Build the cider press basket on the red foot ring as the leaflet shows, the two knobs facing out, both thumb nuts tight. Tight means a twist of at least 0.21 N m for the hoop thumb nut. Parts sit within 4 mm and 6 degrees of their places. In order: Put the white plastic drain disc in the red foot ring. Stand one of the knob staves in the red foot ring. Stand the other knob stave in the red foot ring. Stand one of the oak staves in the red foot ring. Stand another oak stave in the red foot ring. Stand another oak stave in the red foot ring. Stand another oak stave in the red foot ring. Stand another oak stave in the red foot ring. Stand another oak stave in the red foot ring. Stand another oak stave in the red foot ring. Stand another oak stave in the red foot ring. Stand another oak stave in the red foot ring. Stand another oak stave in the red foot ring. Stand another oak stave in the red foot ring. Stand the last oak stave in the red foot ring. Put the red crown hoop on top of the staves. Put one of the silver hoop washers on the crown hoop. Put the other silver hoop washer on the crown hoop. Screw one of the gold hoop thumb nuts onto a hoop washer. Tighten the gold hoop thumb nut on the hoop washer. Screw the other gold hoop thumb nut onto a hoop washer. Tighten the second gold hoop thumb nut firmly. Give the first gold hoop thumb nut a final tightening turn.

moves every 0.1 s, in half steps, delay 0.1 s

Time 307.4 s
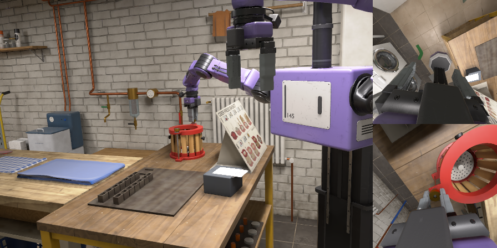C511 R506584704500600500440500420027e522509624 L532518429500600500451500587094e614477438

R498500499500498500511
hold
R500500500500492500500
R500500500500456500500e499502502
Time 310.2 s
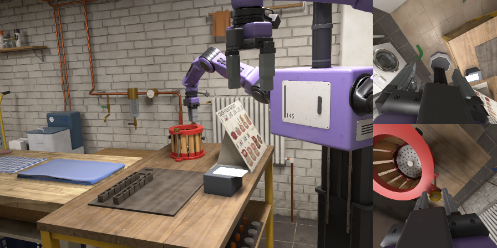C511 R505584704500600500454500589038e528502628 L532518429500600500451500587094e614477438

R500500500500356500500
R500500500499356502500
R500500500499362502500e516490509
R500500500499398502500
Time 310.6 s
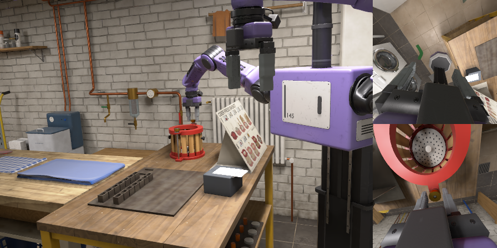C511 R505584704500600500405501530038e531500630 L532518429500600500451500587094e614477438

hold
R500500500500476500500
hold
hold
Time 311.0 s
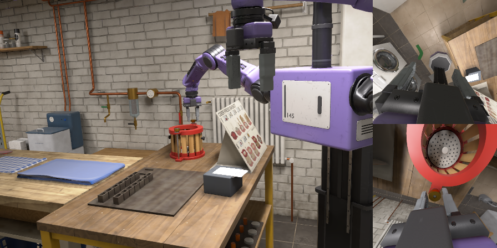C511 R505584704500600499401500487038e532499631 L532518429500600500451500587094e614477438

R501498498500500500462
hold
hold
R500500500
hold
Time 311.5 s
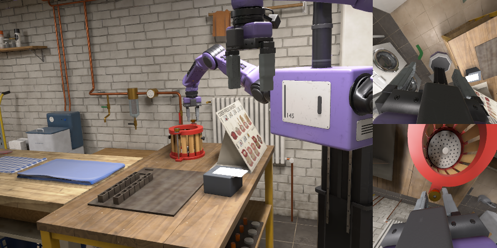C511 R505584704500600500401500486038e532499630 L532518429500600500451500587094e614477438

hold
hold
hold
R498500499500508500500
R498500499500544500500
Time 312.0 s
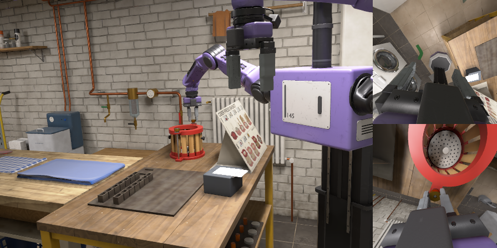C511 R505584704500600500401500486027e532499631 L532518429500600500451500587094e614477438

R500500500500586500500
R500500500500620500500
R500500500500636500500
R500500500500642500500e481514488
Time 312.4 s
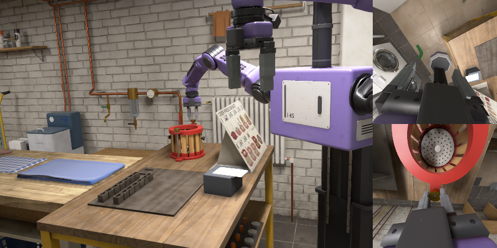C511 R505584704500600499402500521027e531500630 L532518429500600500451500587094e614477438

R500500500501644498500
R500500500501646498500
R500500500501646498500
R501500498501646498500
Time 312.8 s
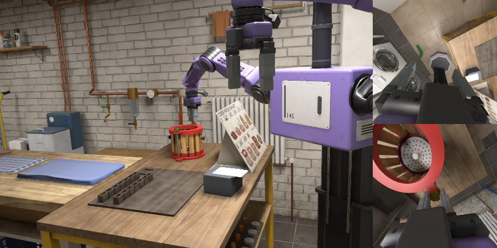C511 R505584704500600500444500583027e528502628 L532518429500600500451500587094e614477438

R501500498500644500500e484514491
R501500498500644500500
R501500498500644500500
R501500498499646497500
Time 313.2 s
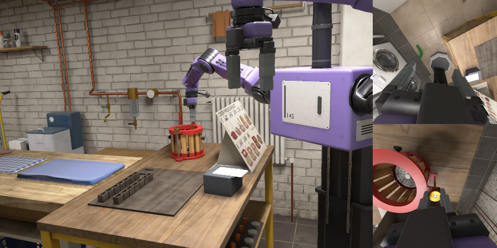C511 R505584704500600500519500598027e526504627 L532518429500600500451500587094e614477438

R501500498498646499500
R501500496498646499500e489512494
R501500496500644500500
R501500496500644500500
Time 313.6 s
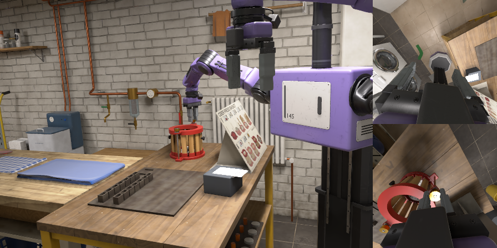C511 R505584705500600500583500555027e525505626 L532518429500600500451500587094e614477438

R499500496498644499500
R499500496498646499500
R499500496498646499500e492512498
R499500496498646499500
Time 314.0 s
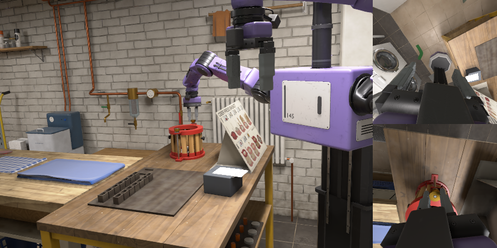C511 R505584705500600500598500481027e524506625 L532518429500600500451500587094e614477438

R499500497500644500500
R499500497500644500500
R497502497500644500500
R497502497500646500500e493510496
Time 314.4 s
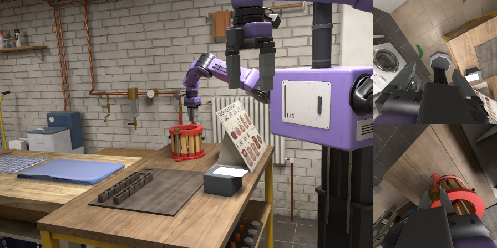C511 R506584704500600500556500417027e523508625 L532518429500600500451500587094e614477438

R497502497500646500500
R497502497500646500500
R496502499500638500500
R496502499500602500500
